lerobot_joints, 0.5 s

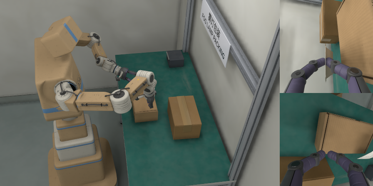R joints 105 33 -98 82 -72 19 51, 483 -201 978, 10 33 -94, -6 94 33, 3, tips 0 -10 146, 0 10 147. L joints 59 34 -98 115 29 -40 61, 482 23 962, 77 -60 -22, -25 3 -97, 0, tips 0 5 145, 0 -7 146. Torso joints 486. Base. Camera 117 -1483 2340, 17 70 -69, 97 -24 -1
{"right_j1.pos": 105.3, "right_j2.pos": 33.3, "right_j3.pos": -98.3, "right_j4.pos": 82.4, "right_j5.pos": -71.6, "right_j6.pos": 19.3, "right_j7.pos": 50.7, "right_grip.pos": 2, "right_thumb_x.pos": 0.0, "right_thumb_y.pos": -10.0, "right_thumb_z.pos": 146.1, "right_index_x.pos": 0.0, "right_index_y.pos": 9.7, "right_index_z.pos": 146.8, "left_j1.pos": 58.6, "left_j2.pos": 33.7, "left_j3.pos": -98.3, "left_j4.pos": 114.6, "left_j5.pos": 28.6, "left_j6.pos": -40.3, "left_j7.pos": 60.7, "left_grip.pos": 0, "left_thumb_x.pos": 0.0, "left_thumb_y.pos": 4.6, "left_thumb_z.pos": 145.3, "left_index_x.pos": 0.0, "left_index_y.pos": -7.3, "left_index_z.pos": 146.3, "t1.pos": 486.2, "forward.pos": 0.0, "left.pos": 0.0, "turn_left.pos": 0.0}

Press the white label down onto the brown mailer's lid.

{"right_j1.pos": 105.1, "right_j2.pos": 35.9, "right_j3.pos": -97.5, "right_j4.pos": 85.1, "right_j5.pos": -71.9, "right_j6.pos": 18.1, "right_j7.pos": 52.9, "right_grip.pos": 3, "right_thumb_x.pos": 0.0, "right_thumb_y.pos": -10.2, "right_thumb_z.pos": 146.2, "right_index_x.pos": 0.0, "right_index_y.pos": 10.1, "right_index_z.pos": 147.0, "left_j1.pos": 60.0, "left_j2.pos": 32.9, "left_j3.pos": -97.8, "left_j4.pos": 112.3, "left_j5.pos": 24.2, "left_j6.pos": -37.9, "left_j7.pos": 64.2, "left_grip.pos": 0, "left_thumb_x.pos": 0.0, "left_thumb_y.pos": -3.7, "left_thumb_z.pos": 141.2, "left_index_x.pos": 0.0, "left_index_y.pos": 6.7, "left_index_z.pos": 139.2, "t1.pos": 486.2, "forward.pos": -3.4, "left.pos": -6.9, "turn_left.pos": 2.1}
